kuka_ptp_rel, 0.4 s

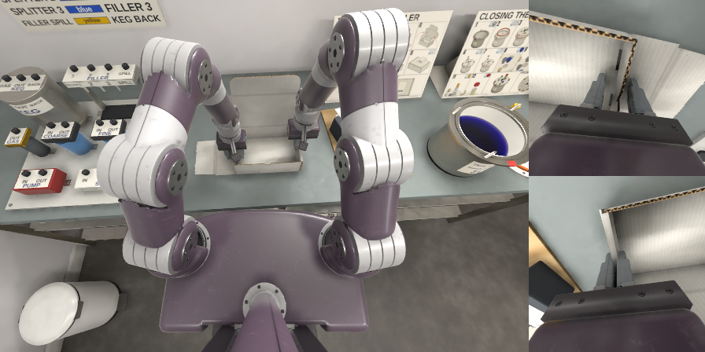R joints -10 44 -1 117 0 22 7, 425 -123 61, -2 0 -100, -5 100 0, 9. L joints -13 31 35 96 0 18 16, 412 107 17, 0 0 -100, -6 100 0, 40. Torso joints 692. Base. Head 0 66. Camera 3 0 745, 40 0 -91, 0 -100 0

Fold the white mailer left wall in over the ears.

R: PTP_REL {A1 -0.01, A2 0.03, A3 -0.02, A4 -0.06, A5 -0.01, A6 0.05, A7 0.03}
R: GRIP(0.4)
L: PTP_REL {A1 2.49, A2 -11.64, A3 -4.09, A4 5.98, A5 2.02, A6 8.84, A7 -4.29}
L: GRIP(24.4)
